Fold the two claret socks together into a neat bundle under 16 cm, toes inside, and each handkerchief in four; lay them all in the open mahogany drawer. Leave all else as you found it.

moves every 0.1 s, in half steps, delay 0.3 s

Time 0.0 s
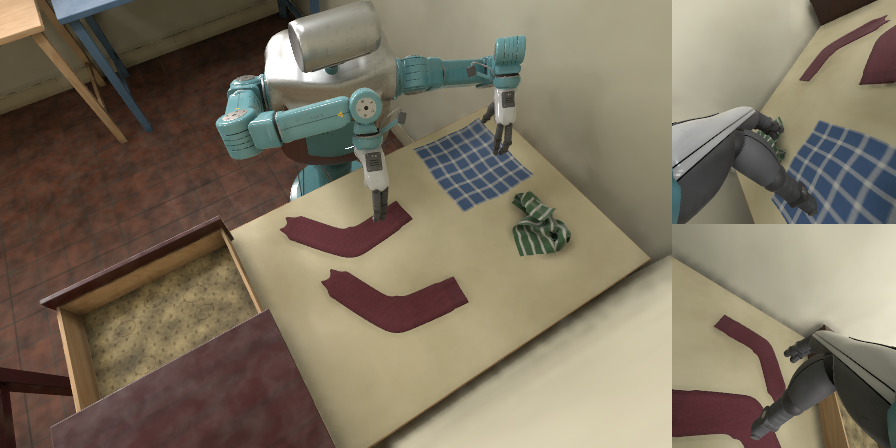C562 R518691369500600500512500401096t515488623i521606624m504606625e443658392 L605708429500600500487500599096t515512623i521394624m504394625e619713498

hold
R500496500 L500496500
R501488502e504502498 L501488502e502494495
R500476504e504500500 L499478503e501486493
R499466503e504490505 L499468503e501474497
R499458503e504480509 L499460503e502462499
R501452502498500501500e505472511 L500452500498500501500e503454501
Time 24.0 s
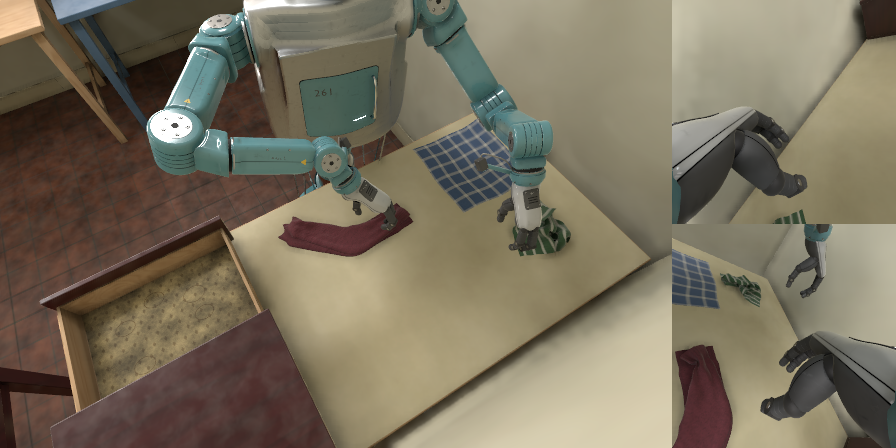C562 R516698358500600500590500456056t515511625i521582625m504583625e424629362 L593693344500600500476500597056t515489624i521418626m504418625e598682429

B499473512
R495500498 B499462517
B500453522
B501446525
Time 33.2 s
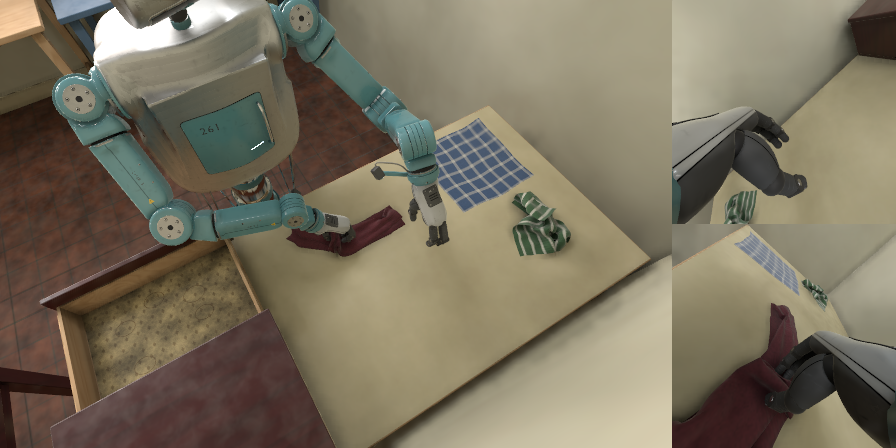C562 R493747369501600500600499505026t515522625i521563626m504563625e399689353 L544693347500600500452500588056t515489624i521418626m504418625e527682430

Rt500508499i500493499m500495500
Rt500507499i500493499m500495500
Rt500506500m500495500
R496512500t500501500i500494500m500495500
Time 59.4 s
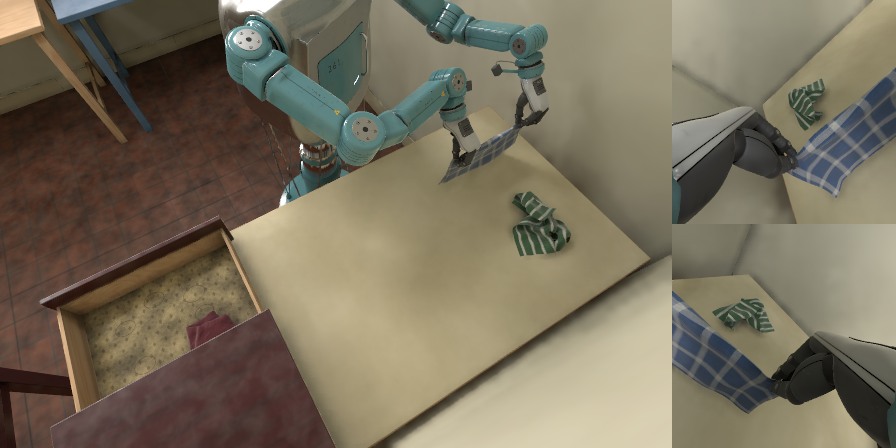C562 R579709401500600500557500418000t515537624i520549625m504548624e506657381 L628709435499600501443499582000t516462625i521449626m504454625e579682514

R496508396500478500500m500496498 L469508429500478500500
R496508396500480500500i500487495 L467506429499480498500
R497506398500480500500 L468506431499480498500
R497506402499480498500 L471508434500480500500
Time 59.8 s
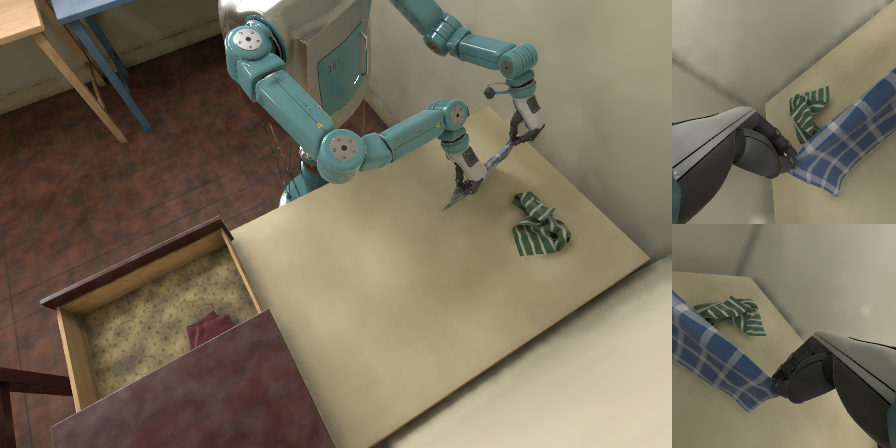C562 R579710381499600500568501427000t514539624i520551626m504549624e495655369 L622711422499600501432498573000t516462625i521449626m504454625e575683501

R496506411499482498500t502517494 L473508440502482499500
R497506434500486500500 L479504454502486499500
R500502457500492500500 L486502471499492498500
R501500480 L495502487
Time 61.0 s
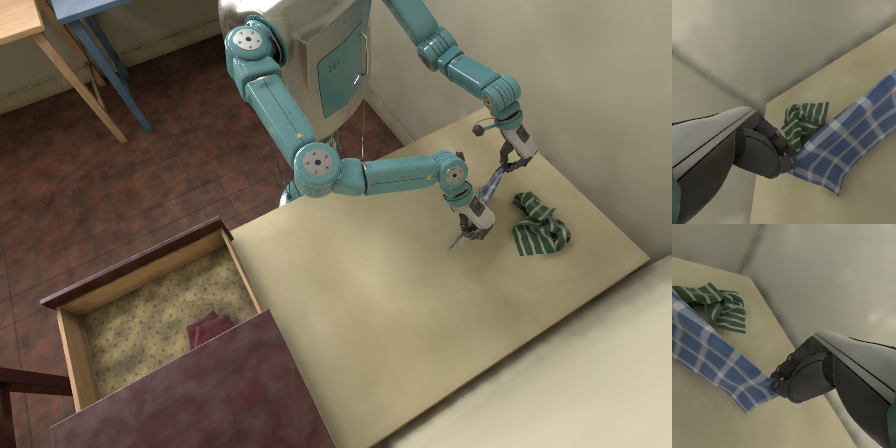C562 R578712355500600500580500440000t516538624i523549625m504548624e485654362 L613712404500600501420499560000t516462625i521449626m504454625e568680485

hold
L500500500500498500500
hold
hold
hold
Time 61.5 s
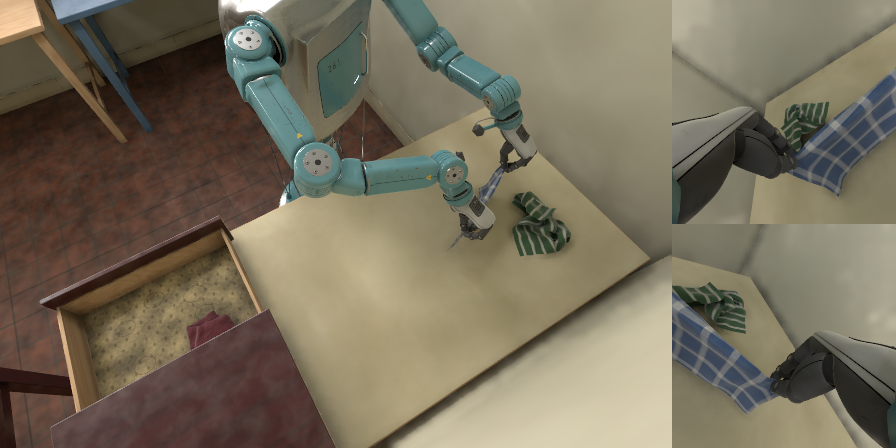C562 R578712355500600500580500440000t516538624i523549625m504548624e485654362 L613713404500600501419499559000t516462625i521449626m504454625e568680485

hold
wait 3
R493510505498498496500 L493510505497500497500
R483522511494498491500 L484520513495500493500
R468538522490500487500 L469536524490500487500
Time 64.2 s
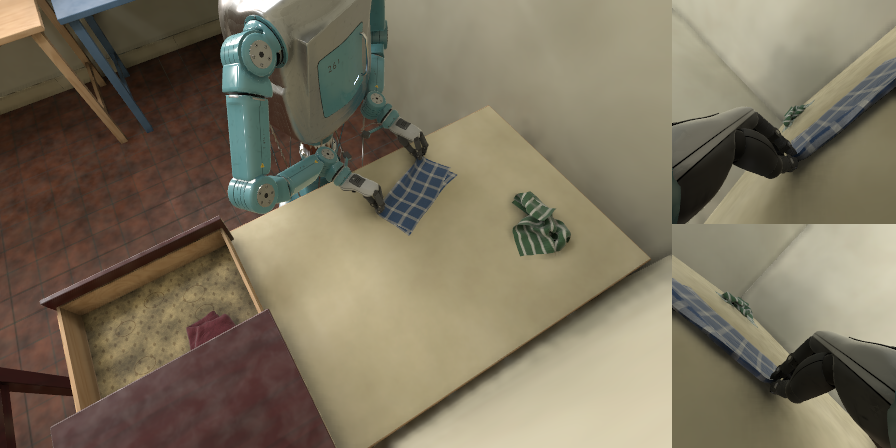C562 R526746393546582466566443452000t515537625i523549625m504547625e444688371 L561745441546582466434557548000t516462625i521450625m504454625e528707542

Rt501515495i497491497m500499499 L502500499t501485495i499509497m500502499
R502498499t500503498i499506501m500509500 Lt500498498i500497500m500491501
Rt500489500i500517502m500519502 L504498498t499511499i500483500m500481501
R503498497t501485500i500521501m500523501 L506498498t499517500i500479500m501479501
R505496496t501484501i500519500 L506498498i500481499m500486500
R506496498t500491500i500511498 L506498498m500490500
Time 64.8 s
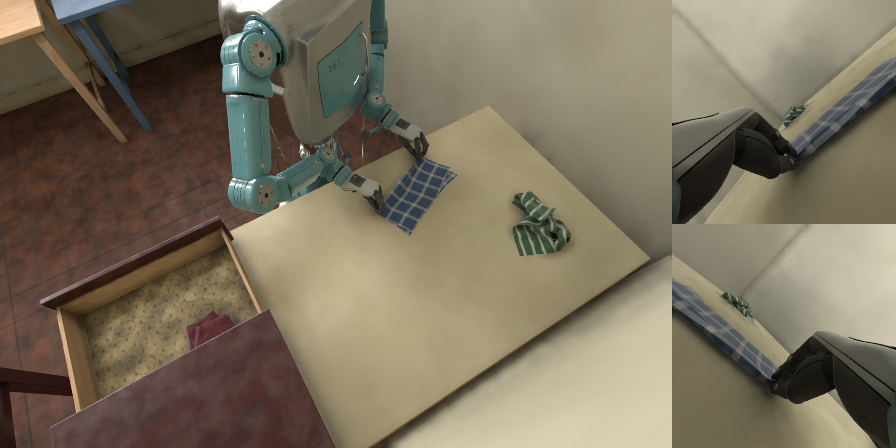C562 R526745392546582466567443452010t515533624i522557627m504560626e444688371 L562745441546582467434557548010t515466624i521442627m504442626e528707542

R504498498502500499500t500493500i500505499 L506498498501502502500t500505500
R501496497503500501500t500494500 L505496502502502504500t500505501i500499500
R491490495505500507500 L505492511505500507500
R479486491509500511500t500496500 L503486523509500511500t500503500
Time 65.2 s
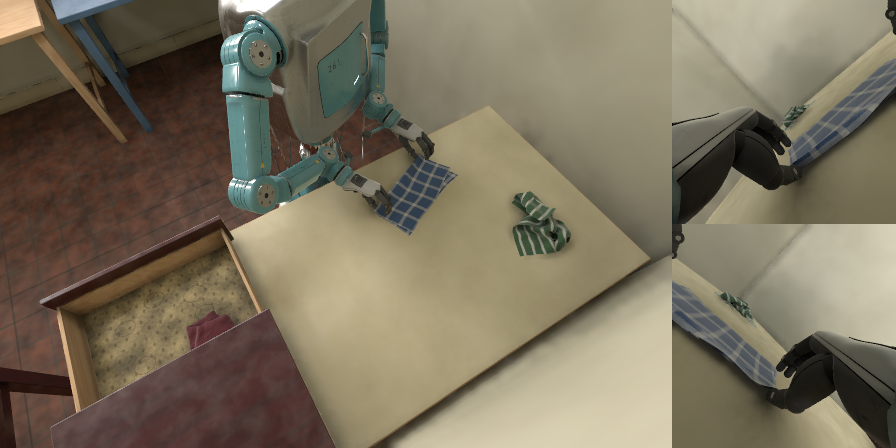C562 R527745392546582467566443452033t515523624i521572625m504572625e444687371 L563744440546582466434557549034t515477624i521427626m504429626e529707541

R471478486512498519500t500501500 L505478533514502518500t500500499
R470470480514494524500 L510470535518506523500t500499500
R481462475515488526500 L519462525520512522500t500498500
R497456471512482525500 L526456511519518520500
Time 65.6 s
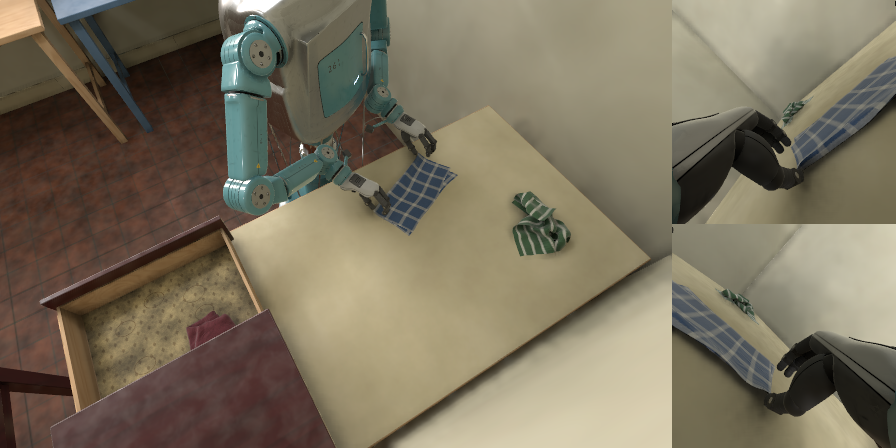C562 R523742390539588472571452449038t515519624i521572625m504572625e441682367 L563742445538588472429548552038t515480624i521427626m504428626e531706545

R506452467511476526500t500501500 L531452502521524520500
R512450467511474526500e491420463 L534450499520526518500
R514450466512474523500e495422467 L536450498520528518500
R514452466512474523500 L537452496521528520500
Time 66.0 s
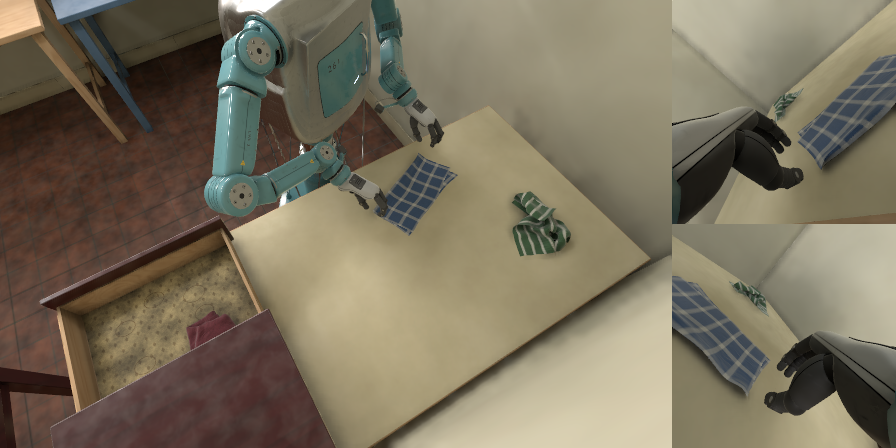C562 R521733385524596485585472455036t515521624i521572625m504572625e436668359 L568733449521596482431528567036t515479624i521427626m504428626e545701547

R514452466512474523500 L535454495518526518500
R513454469511476521500 L531456496518524517500e569456478
R509466479507482517500 L523466499514518514500
R505480487505488511500 L515478500508512510500
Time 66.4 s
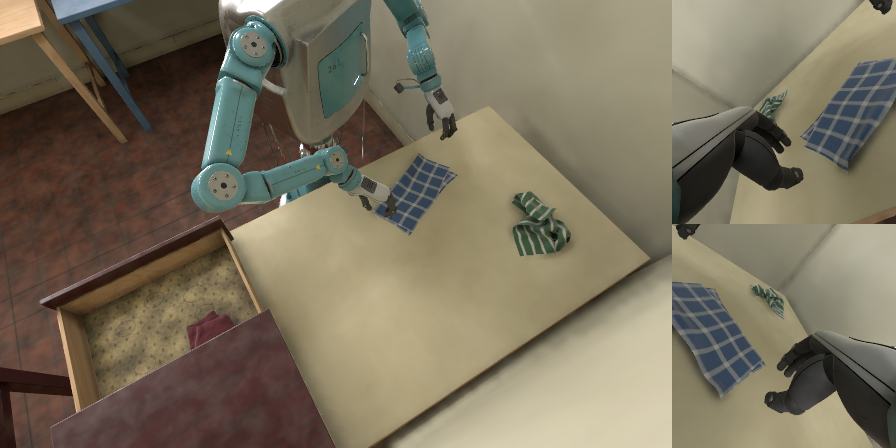C562 R523723378509599496595490471036t515521624i521572625m504572625e435653353 L575723448507600493444509582036t515479624i521427626m504428626e563694543

R502492495 L506490500
R499496498501498502500
R500500500501500502500
hold
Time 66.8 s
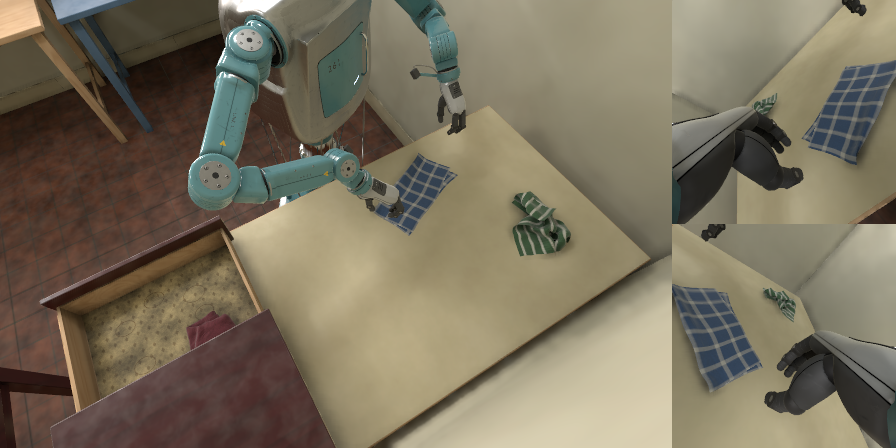C562 R524717375501600500598499480036t515521624i521572625m504572625e436647352 L579718448500600500452500588036t515479624i521427626m504428626e570688541

hold
R506502504500494500500t500497500i500503500m500503500 L493502494500506500500t500502500i500498500m500497500
R513504510500488500500t500494500i500506500m500506500 L487504488500512500500t500506500i500494500m500494500
R525506518500480500500 L479506480500520500500
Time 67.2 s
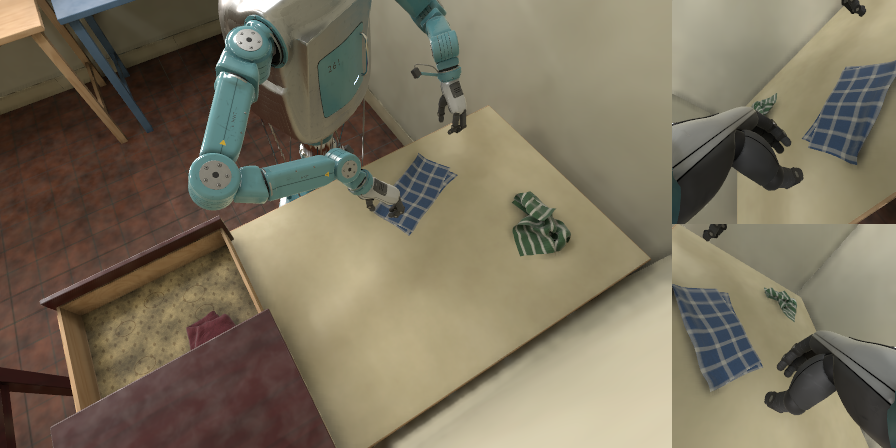C562 R525717375500600500598500481036t515521624i521572625m504572625e436647352 L579718448500600500452500588036t515479624i521427626m504428626e570688541

R535508527500472500500 L472508473500526500500
R541510531500466500500 L466510469500532500500
R543512532500464500500 L463512468500536500500
R543512532500464500500 L463510468500536500500
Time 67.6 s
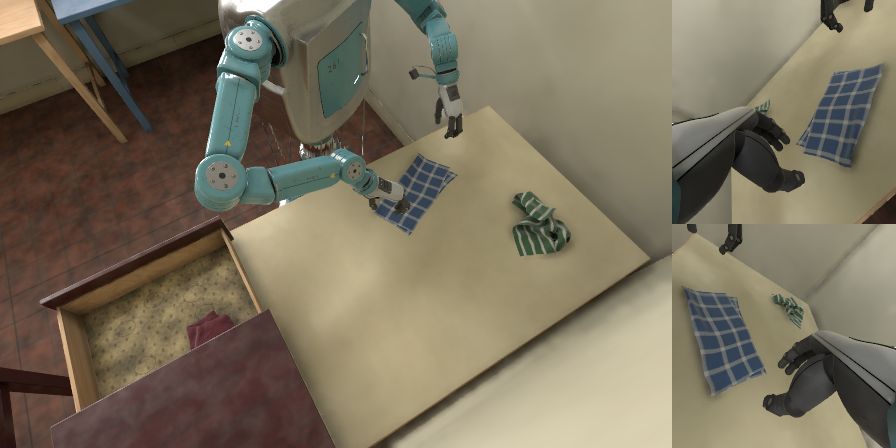C562 R530719379500600500600500498047t515516624i521578626m504578626e442648351 L573719444500600500467500594048t515484624i521422626m504422626e571689538

R543512532500464500500 L461512468501536502500
R543510532500464500500e566486503 L460512466501536502500
R545510531500462500500e567484505 L462510466498534501500
R545510531499462498500e565494510 L462510466498534501500
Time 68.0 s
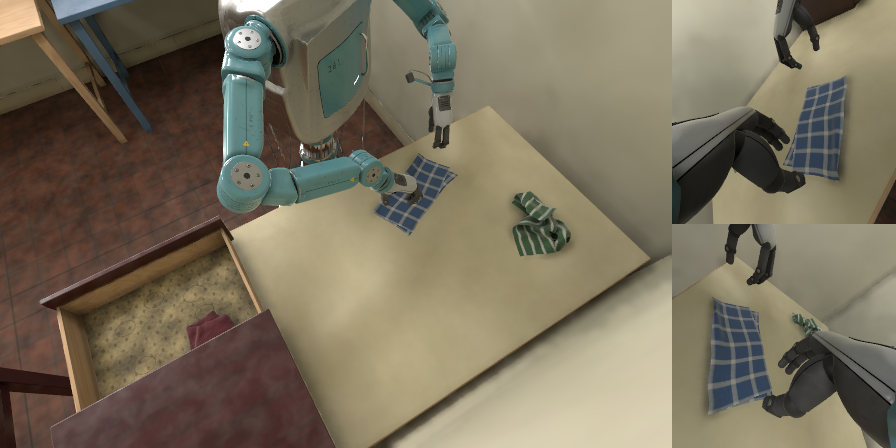C562 R539721385500600500598500521047t515515624i521578626m504578626e453648351 L566721438500600501490499599048t515484624i521421626m504422626e572689532

R544512534499464498500e564498515 L462512466500536500500
R543512532500464500500 L462512466500536500500
R545512531500464500500 L463512468500536500500
R543516532500462500500 L463516468500536500500
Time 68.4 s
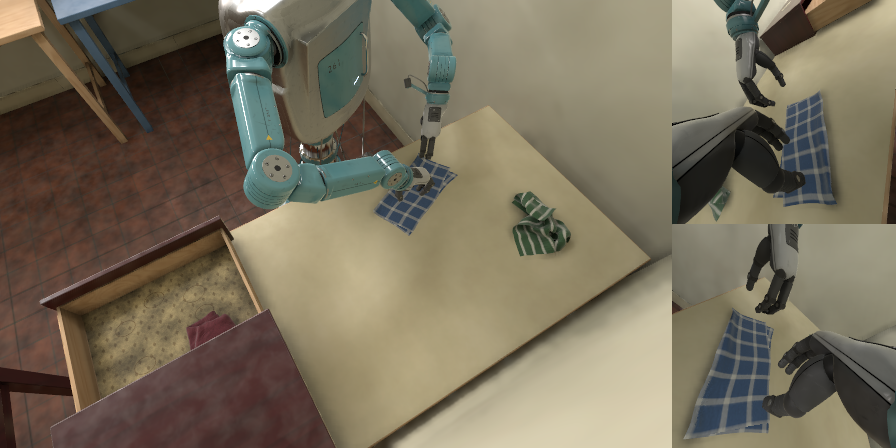C562 R548724392500600500588500547047t515515624i521578626m504578626e468646353 L558724430500600500516500599048t515485624i521421626m504422626e572689524

R543522532500462500500 L460522466500534500500
R541528533500464500500 L463526468498532501500
R538530530499468498500 L466528470498530501500
R529524523499476498500 L476522479500524500500
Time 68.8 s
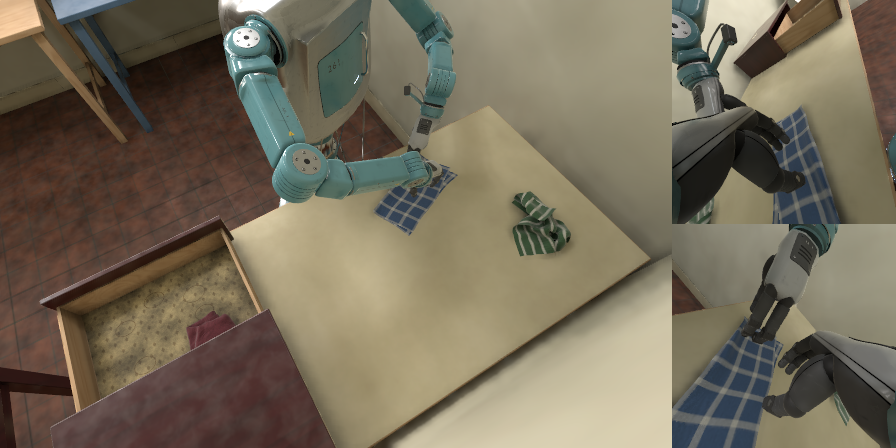C562 R558727399499600500572500569047t515515624i521578626m504578626e480651358 L550727423500600501541499591048t515485624i521421626m504422626e572689514

R519516514499484498500 L486516486500516500500
R509508505500492500500 L491508493
hold
hold
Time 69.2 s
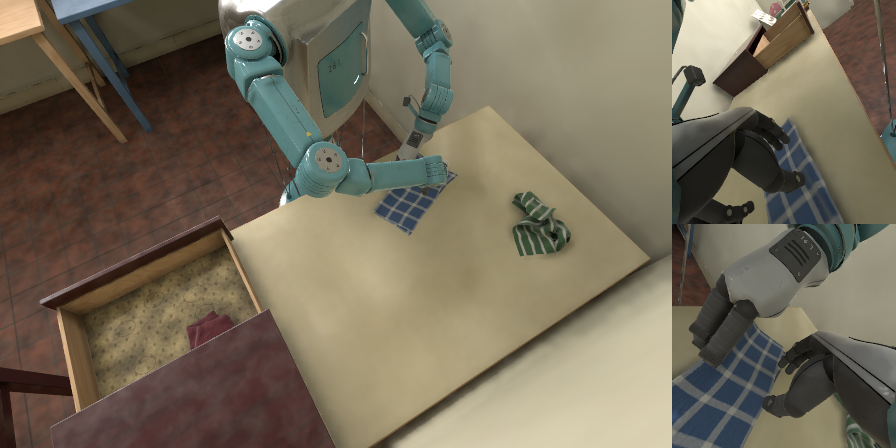C562 R564732404500600500558500581047t515515624i521578626m504578626e489658365 L544732419500600500557500582048t515485624i521421626m504422626e570689507

hold
hold
R500514500 L503514501
R500530500 L503530501
R499550503 L500550500
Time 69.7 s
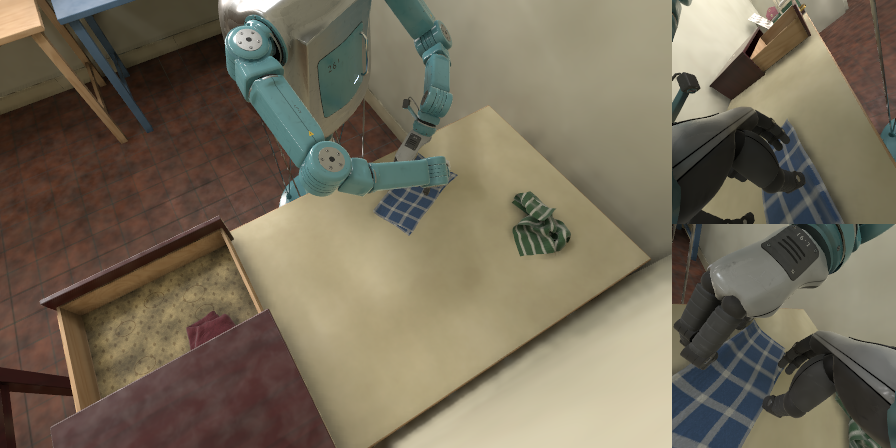C562 R565733404500600500558500582047t515515624i521578626m504578626e489658366 L544732418500600500557500582048t515485624i521421626m504422626e570689507

R501560502e508532520 L500562500
R500556500e508528520 L503558501
R500544500 L503544501
R499528498 L500526500
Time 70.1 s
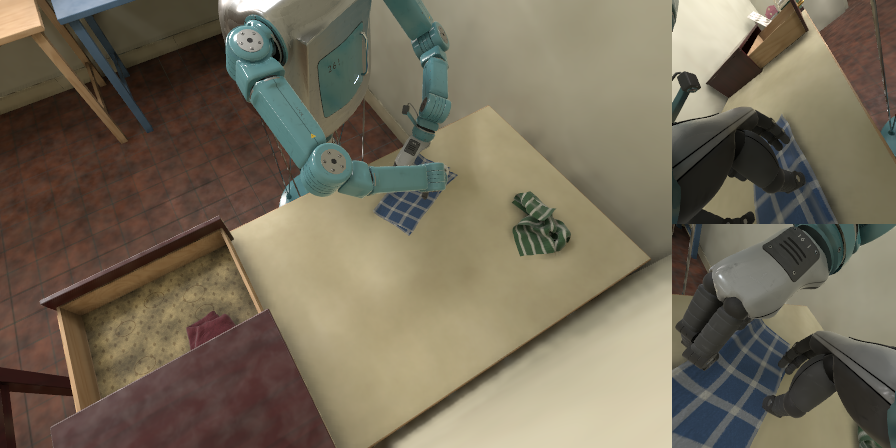C562 R565743404500600500558500582047t515515624i521578626m504578626e490664369 L544744418499600500557500582048t515485624i521421626m504422626e568692507

R500516500 L498516501
Lm500499500
hold
Rm500502500 Lm500498500
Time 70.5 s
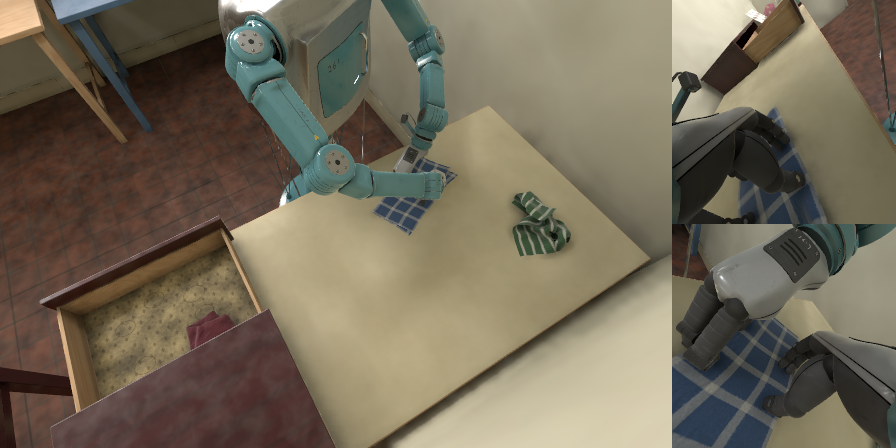C562 R565748404500600500558500582047t515515624i521578625m504577625e491667372 L544748418500600499557501582048t515485624i521422626m504423625e566693507

Rt499501500
Rt499504500i500497500m500498500 Lt501496500i500503500m500502500
Rt500506500i500495500m500496500 L501510502t501495500i500505500m500504500
Lm500504500
Rt500505500i500495500m500496500 Lt500495500i500506500m500505500
Rt500504500i500495500m500496500 L501508502t500495500i500506500m500504500
Rt500504500i500495500m500496501 Li500506500m500504500
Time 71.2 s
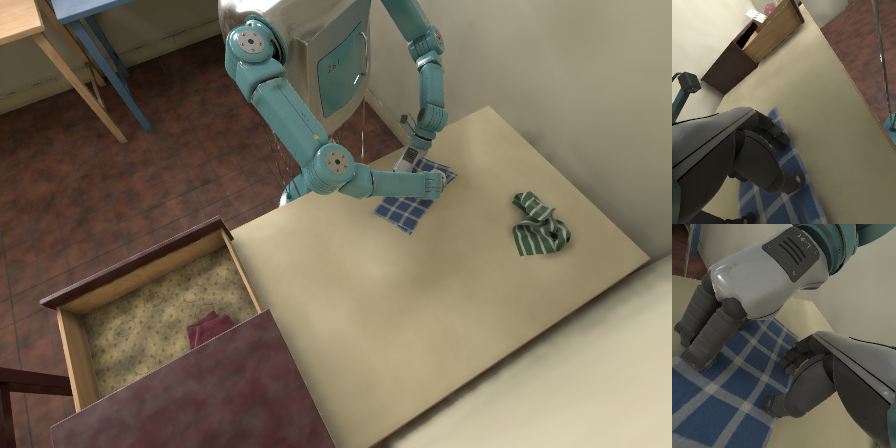C562 R565748404500600500558500582042t515517624i521575625m504575625e491667372 L544748418500600500557500582044t515484624i521425626m504425625e566693507

Rt500504500i500495500m500496501 Lt500495500i500506500m500504500
Rt500505500i500495500m500496500 Lt500495500i500506500m500504500
Ri500495500m500495500 L501510502t501495500i500506500m500504500
Rt500505500i500495500m500495500 Lt501495500i500506500m500504500
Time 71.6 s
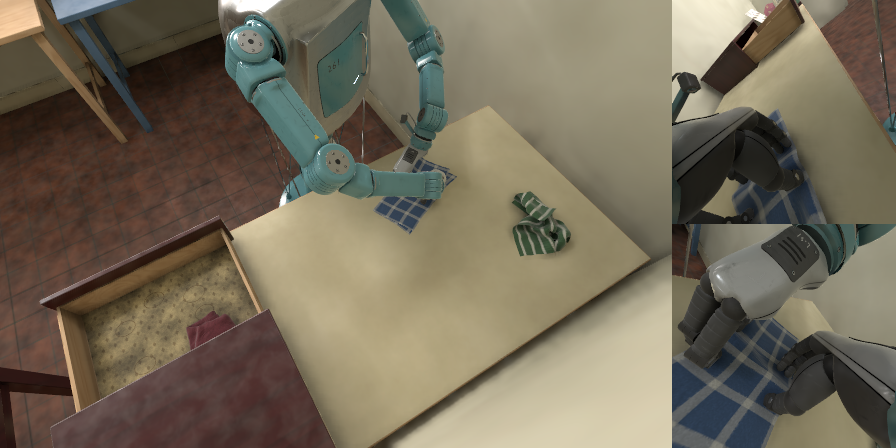C562 R565747404500600500558500582036t516519624i521570625m504571625e491667372 L544747418500600500557500582036t515481624i521430626m504430625e566693507

Rt500505500i500495500m500495500 Lt501495500i500506500m500504501
Rt500505500i500495500m500495500 L502510504t500494500i500506500m500504501
Rt499505500i500494500m500495500 Lt500494500i500507500m500505500
Rt499506500i500494500m500495500 Lt500494500i500507500m500506500
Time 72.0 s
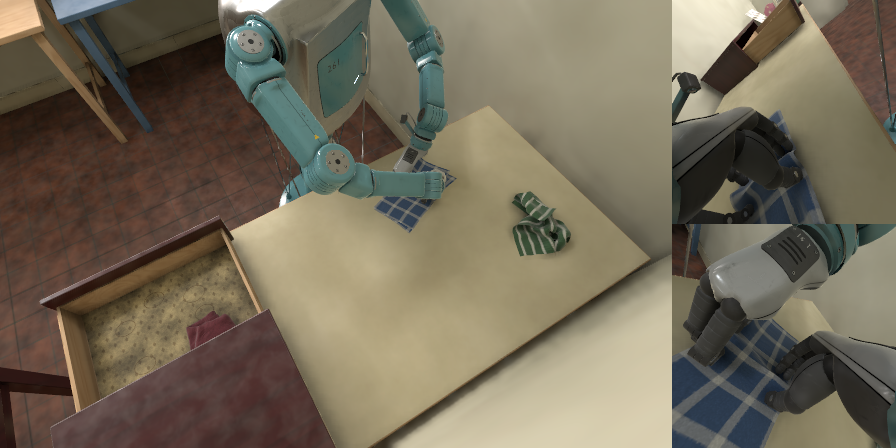C562 R565747404500600500558500582027t516523624i521565626m504565625e491667372 L544747418500600500557500582027t515477625i521437626m504435625e566693507

Rt499506500i500494500m500495500 L502510504t501494500i500507500m500506500
Rt499506500i500494500m500495500 Lt501494500i500505499m500506500
Rt499506500i500494500m500495500 Lt501493500i500502499m500506500
Rt499506500i500493500m500495500 Lt501497499m500506499
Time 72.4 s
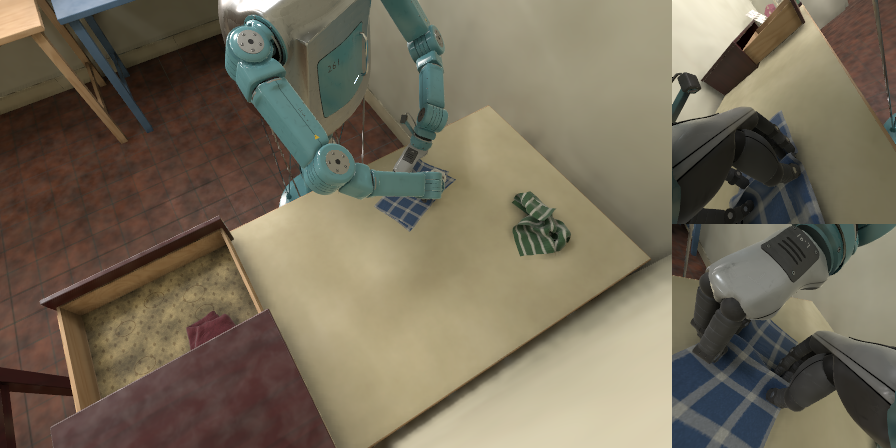C562 R565747404500600500558500582014t516528625i521558626m504558625e491667372 L544747418499600499557501582013t514471625i521444627m504442626e566693507

Rt499507500i500493499m500495500 Lt501493498i500506498m500503499
Rt499502499i500493498m500494499 Lt501486496i499511497m501505498
Rm500494499 Lt502479494i499515495m501506497
R497510497t500509498m500498499 Lt502478493i498515494m501507497
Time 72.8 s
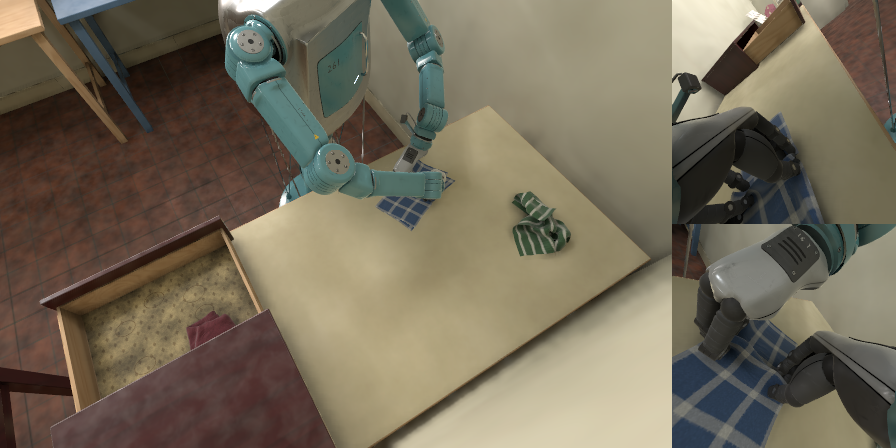C562 R565747404500600500558500582006t516531626i522552626m504553626e491667372 L544747418500600499557501582011t515471625i522445626m504445626e566693507

Rt500517496i498493497m500498498 Lm500507497
Rt501523493i498489495m500496497
Rt501523492i498488495
Rt501522493i498488495
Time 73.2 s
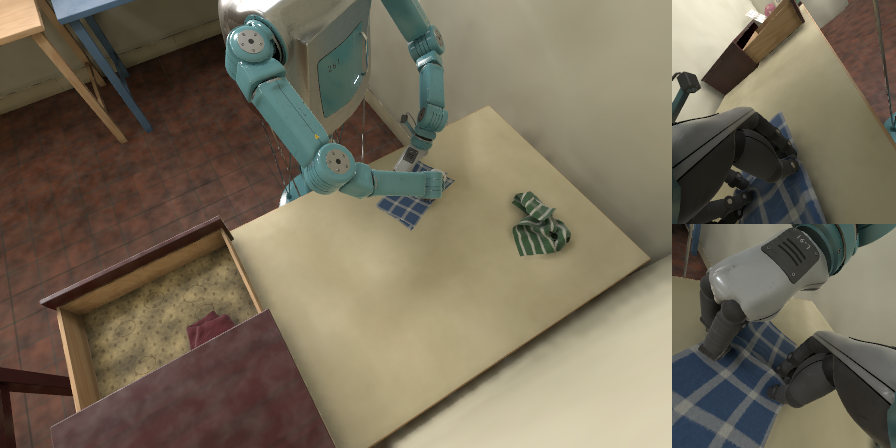C562 R565747404500600500558500582004t516531625i522550625m504550625e491667372 L544747418500600499557501582004t515466624i521451625m504445626e566693507

Rm501496498
hold
hold
R499494498 L501494502
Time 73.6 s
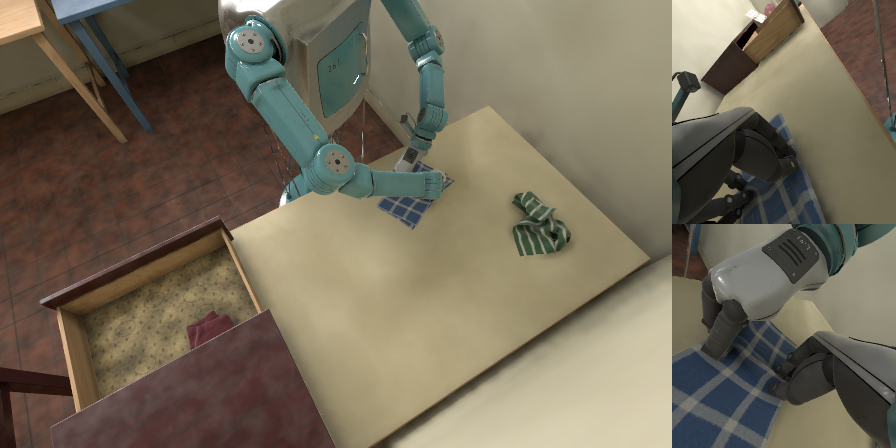C562 R565747404500600500558500582000t516535625i521550625m504550624e491667371 L544748418500600499558501582003t515466624i520451625m504445625e566693507

R499476498 L499476503
R501444497 L499442503i500510496
R499416498m500495498 L501414502502500499500
R501398497e493434466 L501400502
R502394499e495430472 L500396500
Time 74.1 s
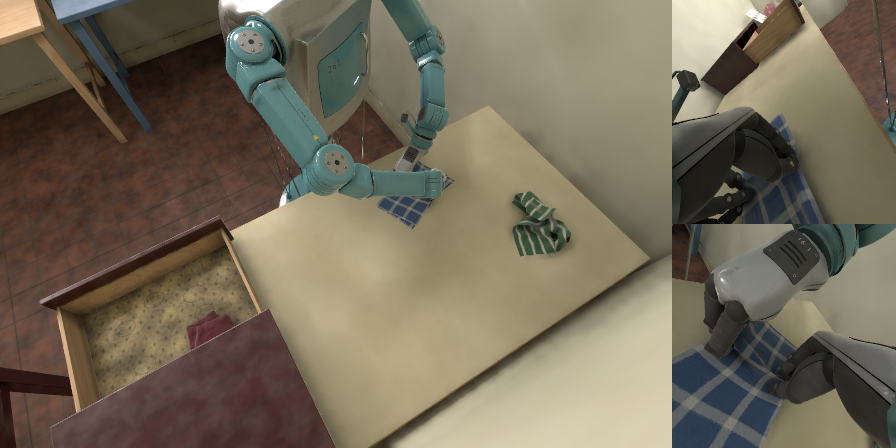C562 R565744404500600500558500582000t516535625i520550625m504550624e490664369 L544744418500600500557500582000t515464624i520450625m504448624e568692507

R502394504 L501394502
R504396509i499487495 L504396509
R512406523 L512406525
R523414540 L521416541501502502500
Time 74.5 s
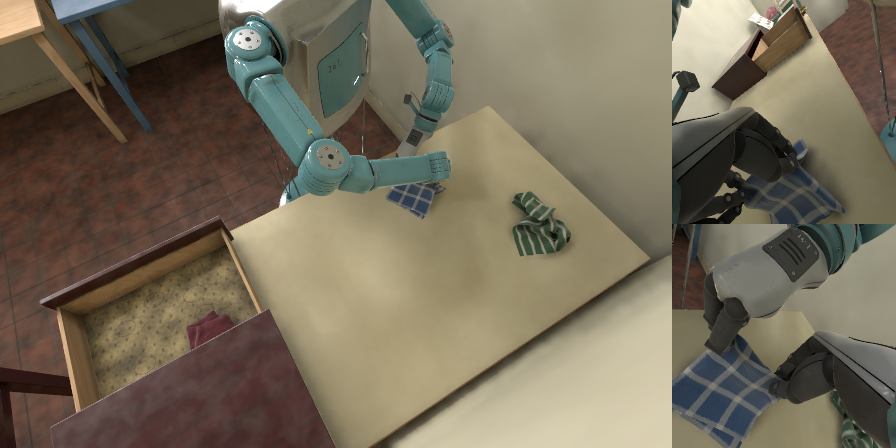C562 R565722404500600500558500582000t516535625i520550625m504550625e488650363 L545722418500600501557499582000t515464624i522450625m504448624e574685505

R531424561500502500500t501521493e539450521 L530424557
R535430570 L537428569500502500500
R535436570 L536434572
R533442564m501495498 L533442564
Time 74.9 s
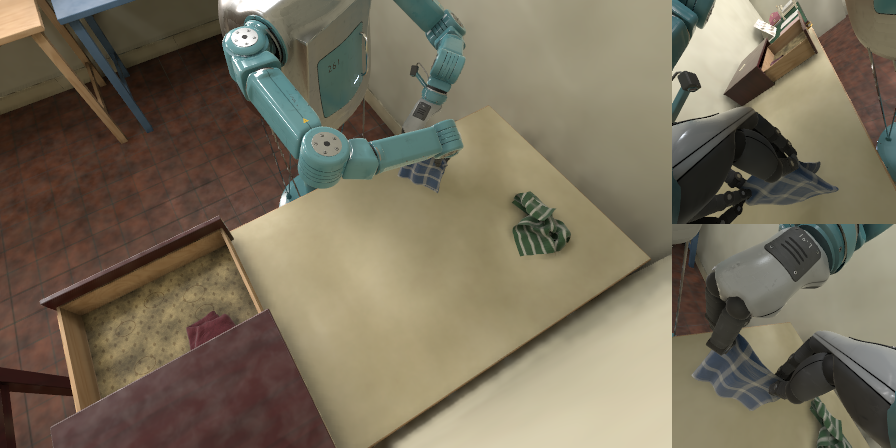C562 R568703410500600500558500582000t516535625i519549625m504550625e493640364 L548703425500600501558500581000t515464624i522450625m504448624e580678509

R526456548500502500500 L526456548503502501500
R517472530 L517472530
R508486514m500494497 L508486514
hold
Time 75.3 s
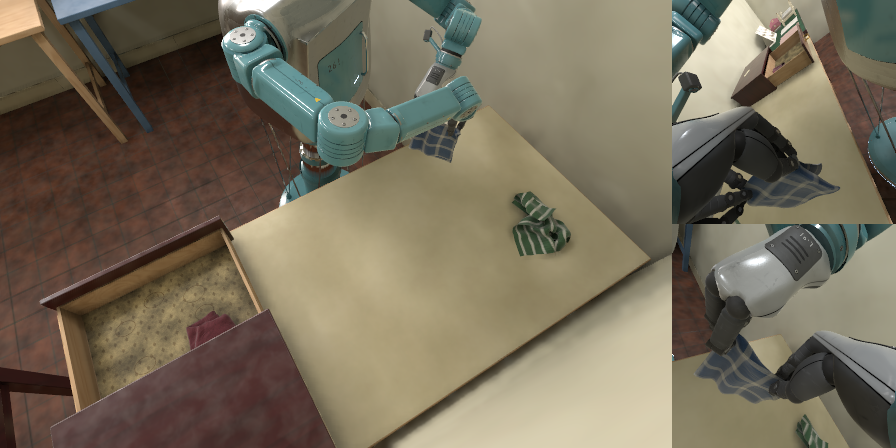C562 R576689425500600499559501581000t515535625i519549625m505550625e501633371 L556688440500600500559500581000t515464624i522450625m504448624e586672520

L500500500500500500500
hold
hold
hold
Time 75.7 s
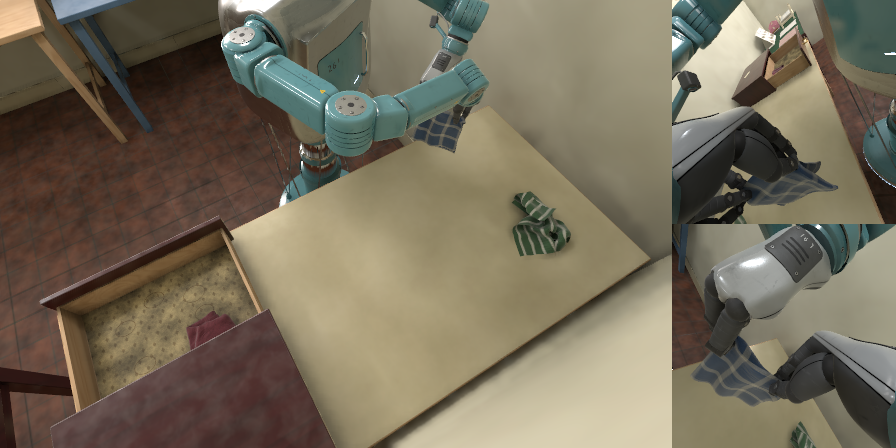C562 R577687427500600499559501581000t515535625i519549625m504550625e503632372 L557686442500600501559499581000t515464624i522450625m504448624e586671521

hold
hold
R500500500
hold
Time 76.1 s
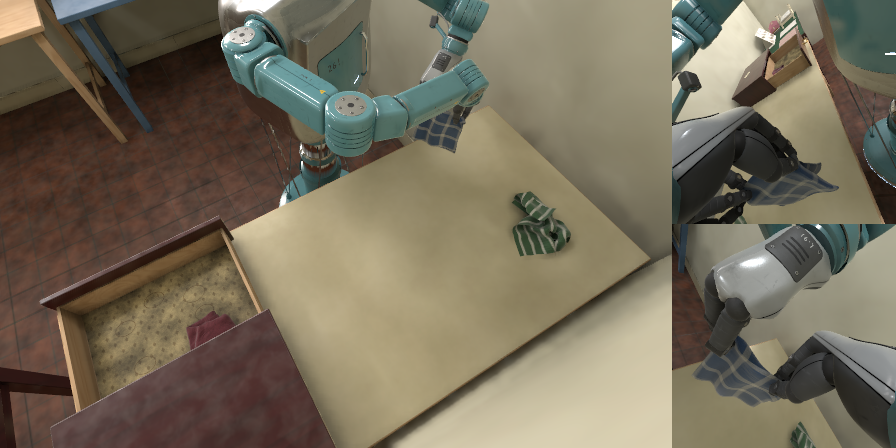C562 R577687427500600500559500581000t515535625i519549625m504550625e503632372 L557686442500600501559500581000t515464624i522450625m504448624e586671521

hold
hold
hold
hold
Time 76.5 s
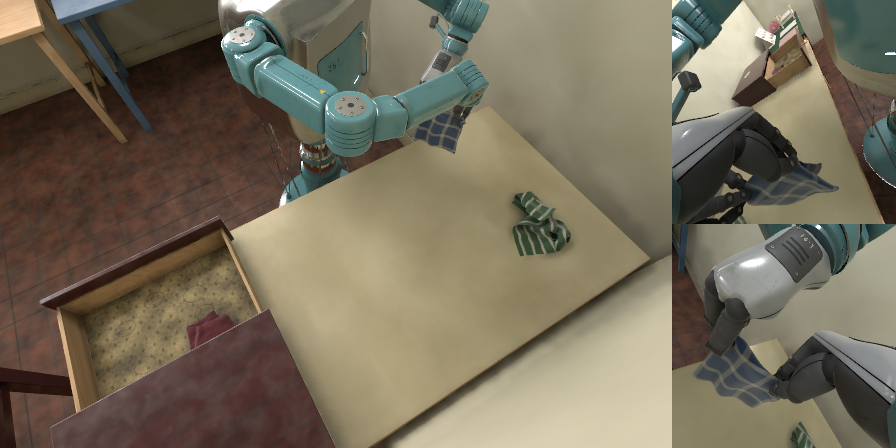C562 R577687427500600500559500581000t515535625i519549625m504550625e503632372 L557687442500600501559500581000t515464624i522450625m504448624e586671521

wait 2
B500498499
B498494498
B496488495
B495481493
B493474490
B491468488
B490462485
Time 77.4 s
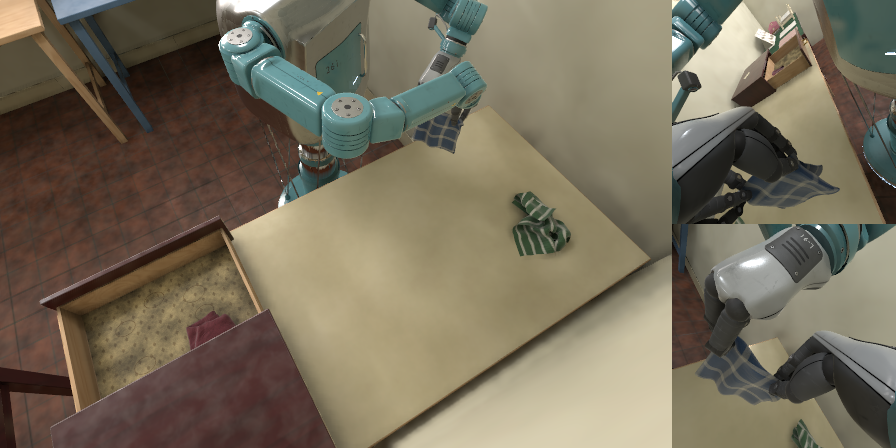C562 R573687424500600499560501580000t515535625i519549625m504550625e497632368 L554687439500600501560500580000t515464624i522450625m504448624e583671516

B489457483
B487453482
B485448480
B484444478
